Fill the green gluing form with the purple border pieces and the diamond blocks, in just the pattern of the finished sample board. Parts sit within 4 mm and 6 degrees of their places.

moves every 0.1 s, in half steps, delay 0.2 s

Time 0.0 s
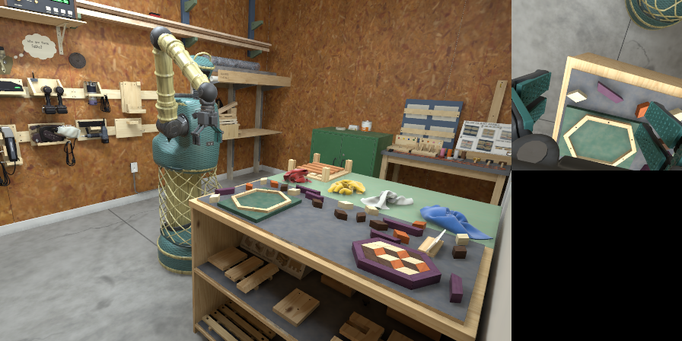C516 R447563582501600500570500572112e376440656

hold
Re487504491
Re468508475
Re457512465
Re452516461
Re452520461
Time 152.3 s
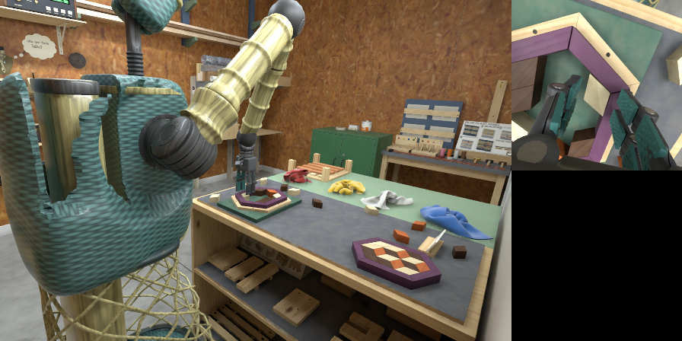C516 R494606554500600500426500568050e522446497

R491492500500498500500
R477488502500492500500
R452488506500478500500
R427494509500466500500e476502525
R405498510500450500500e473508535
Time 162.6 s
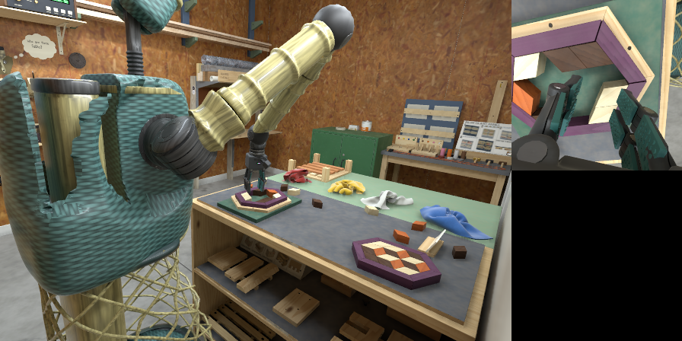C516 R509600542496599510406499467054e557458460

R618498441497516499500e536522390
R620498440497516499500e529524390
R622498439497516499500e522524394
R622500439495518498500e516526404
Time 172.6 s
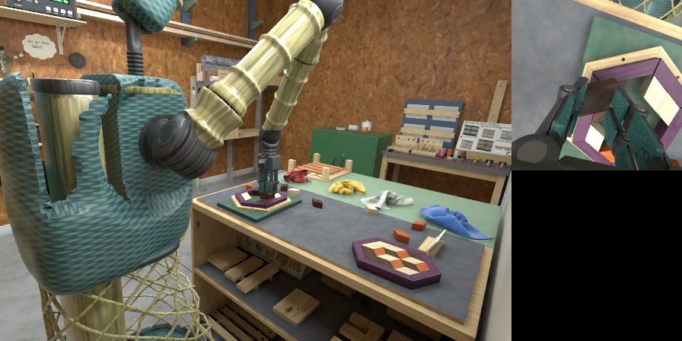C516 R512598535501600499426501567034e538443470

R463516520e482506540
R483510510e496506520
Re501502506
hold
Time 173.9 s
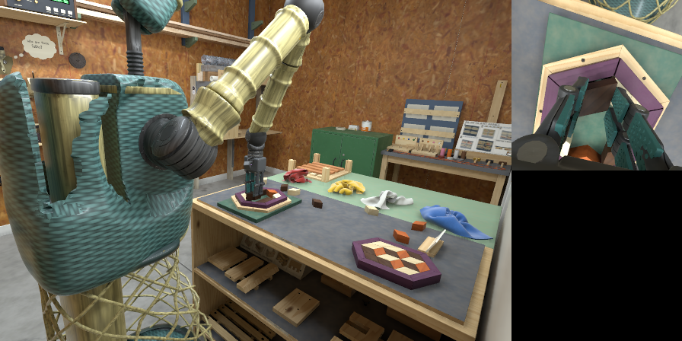C516 R503603539500600500427500568034e533443481

R499514503
hold
hold
hold
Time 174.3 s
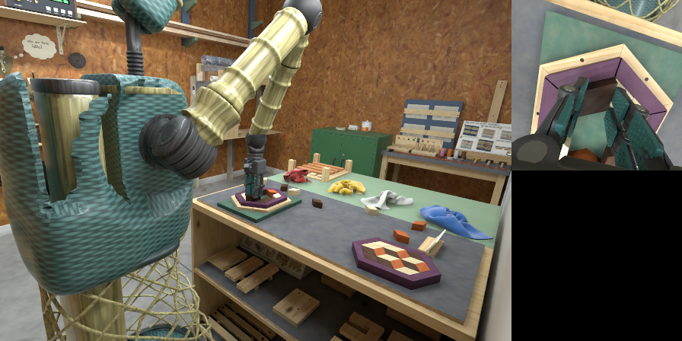C516 R503605539500600500427500568034e532444484

hold
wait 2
R501502497
hold
hold
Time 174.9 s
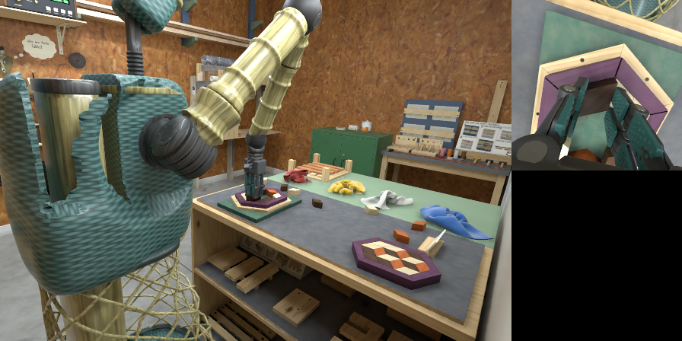C516 R503605539500600500427500568034e532444484

hold
R500510500e500506509
R499520498e497510517
R499518498e493506519
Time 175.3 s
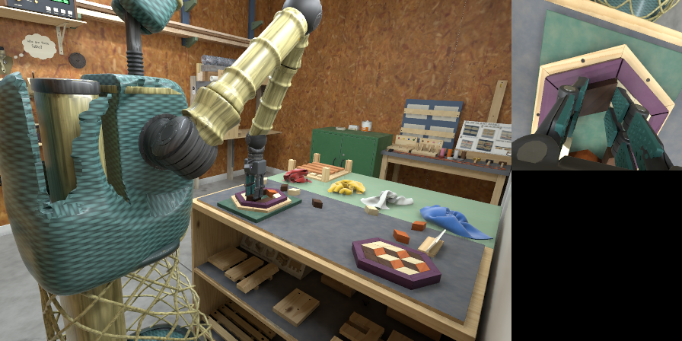C516 R503606539500600500427500568034e532445484

R496510497e493500512
Re495500507
R498502496
R499502498
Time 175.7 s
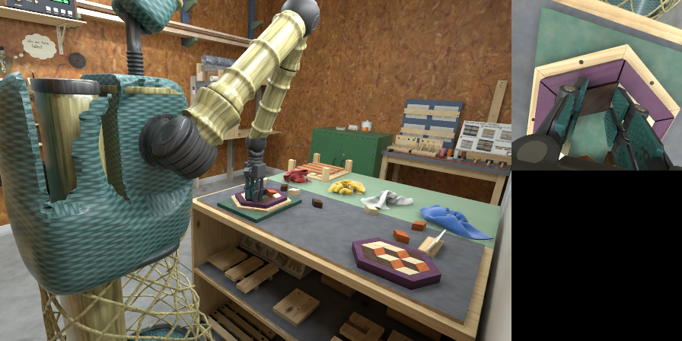C516 R503609539500600500427500568034e530445487

R502502499
hold
R502502499499500498516
hold
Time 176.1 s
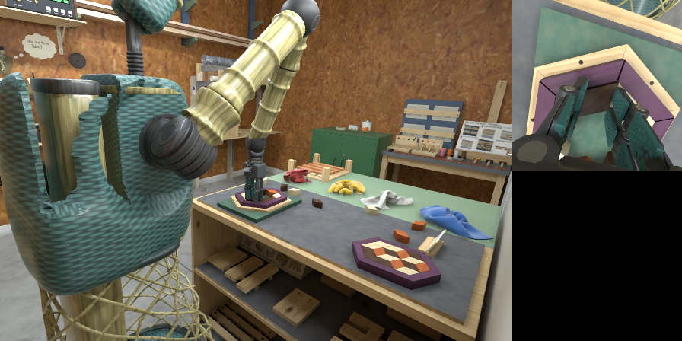C516 R503609539499600500427499568034e531446487

R500502500
hold
R500498500
R498490501e507498488
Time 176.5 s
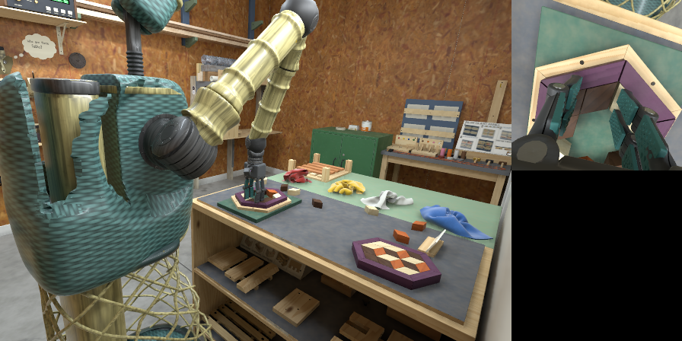C516 R503609539500600500427500568050e530445487

R498480501e510496480
R500484500e506494484
Re502498495
hold
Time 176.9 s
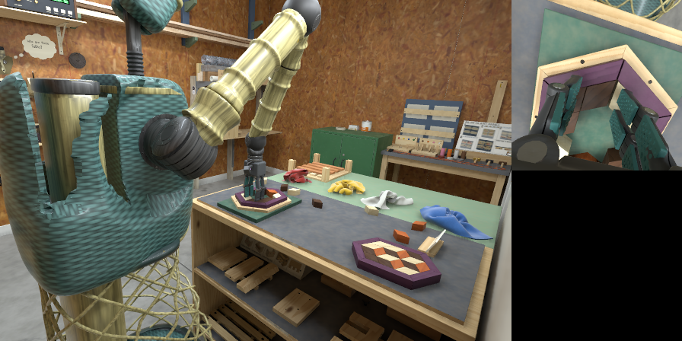C516 R503606539500600500427500568050e532445484

hold
R510492497
R524486495500502500504
R555488489
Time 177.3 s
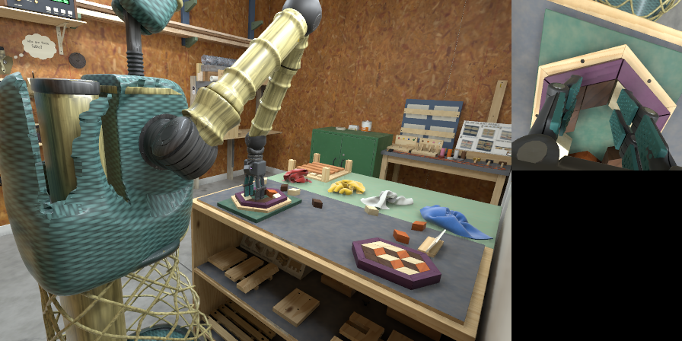C516 R504606539500600500427500568050e532445483

R583492484
R608496479e572524419
R620498478
R626500475500502500500
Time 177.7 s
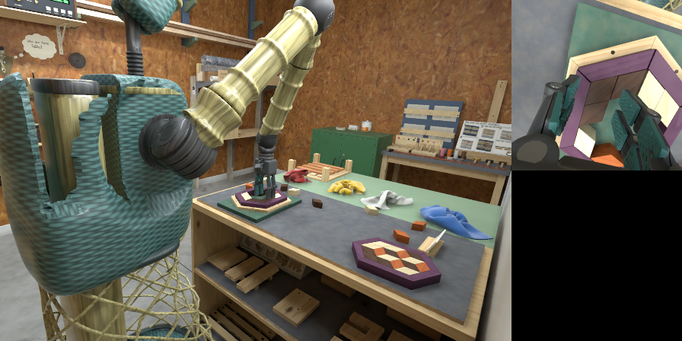C516 R524604535500600500427500569054e543447470

R626498477e558534417
R626498477500502500500e556536418
R627498474e547536426
R628498476499502498500e539536434
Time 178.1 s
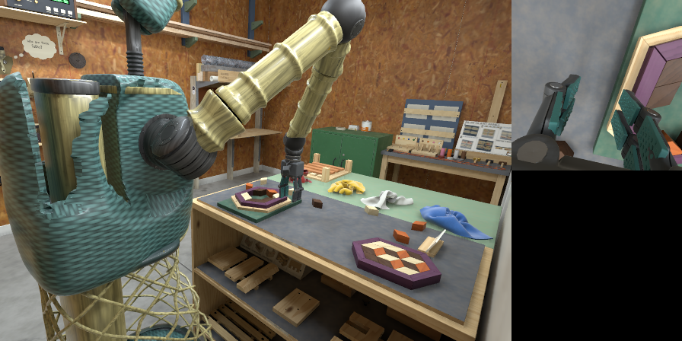C516 R552604529499600500428499570054e557455451

R626498477499504498500e536538441
R626498477e532538447
R628500476e528538453
R626500477499502498500e526538461
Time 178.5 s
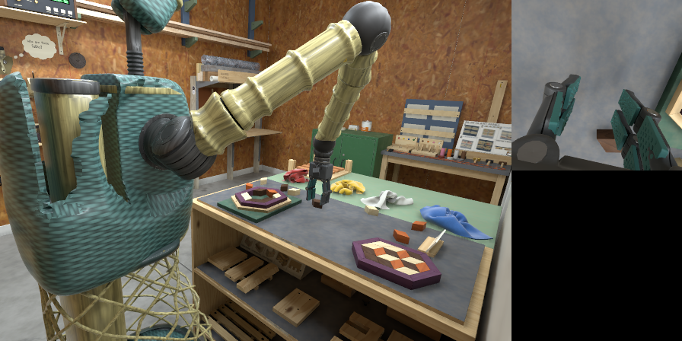C516 R576604524499600500429499571054e566464436

R625498478e524538466
R627496479501502497500e525540473
R627496479501502497500e524542480
R626498479499502498500e523542487
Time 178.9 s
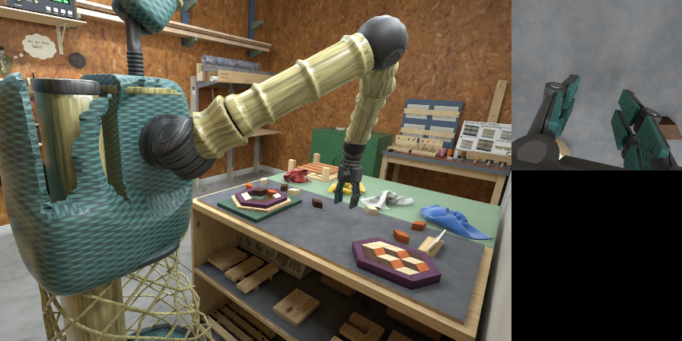C516 R604604519499600500430499572054e572473428

R626500479499504498500e522544494
R627500479
R625498478501502497500
R626498479
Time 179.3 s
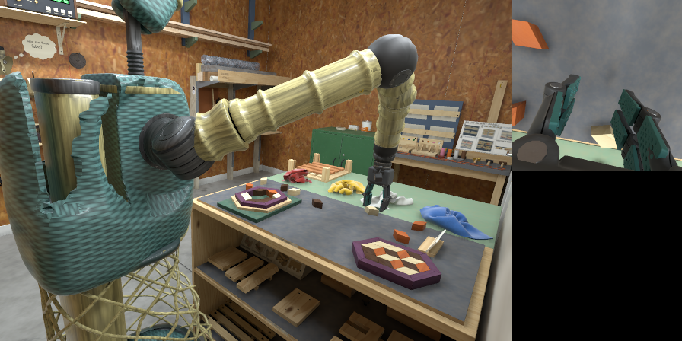C516 R631604513499600499432500573054e577483427

R624500480e521556521
R614504483502502499500
R595510485
R563514492
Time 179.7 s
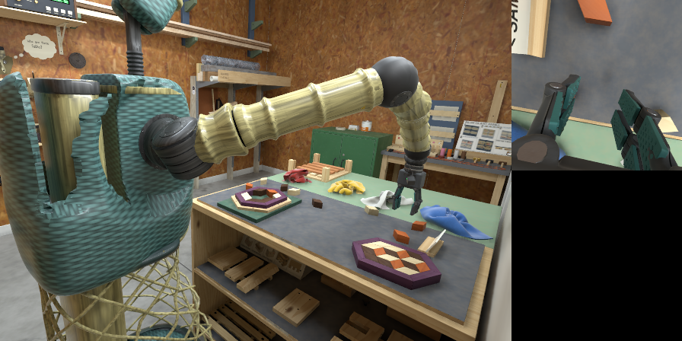C516 R661605507498600500433499574054e581495431

R531516500
R511510504
hold
R499498503
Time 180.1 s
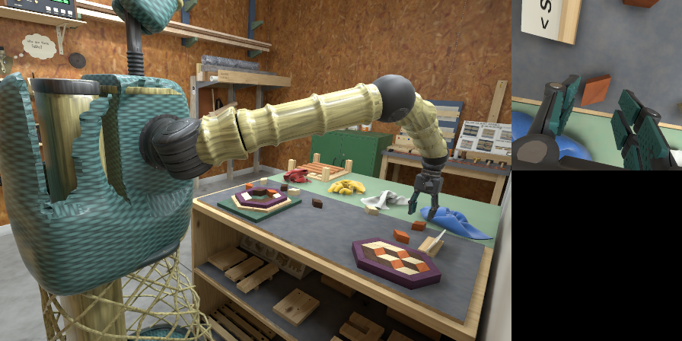C516 R667608506499600500433499574054e583502435

hold
R497498504
hold
hold
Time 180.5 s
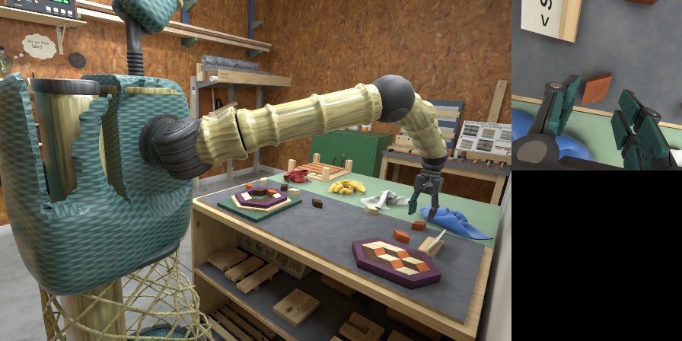C516 R667608506500600500433500574054e583501435

R497496499
hold
R498498501
hold
hold
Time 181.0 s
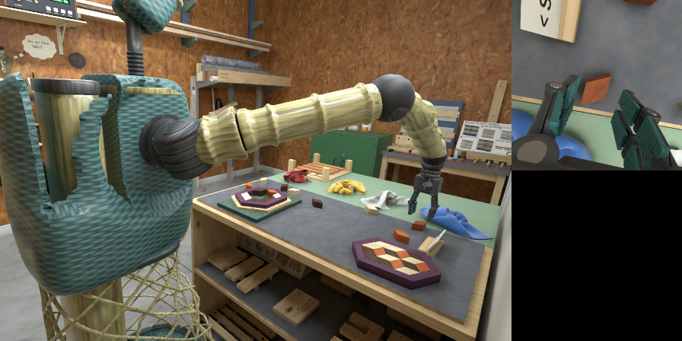C516 R667608506500600500433500574054e583501435

R500510500500498500500
R501522497500496500492
R501532497
R502532499500498500500
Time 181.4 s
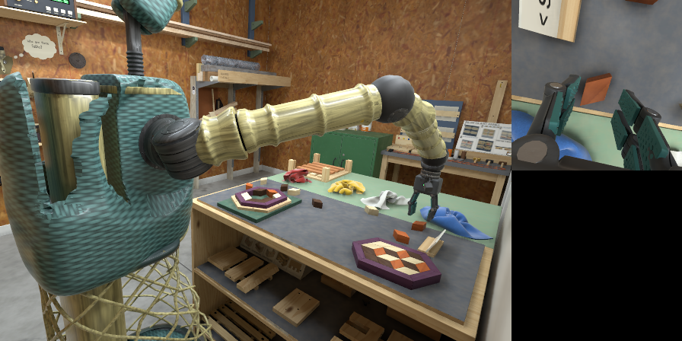C516 R667610506500600500432500573053e583503436

R500524500
R498514501
hold
hold
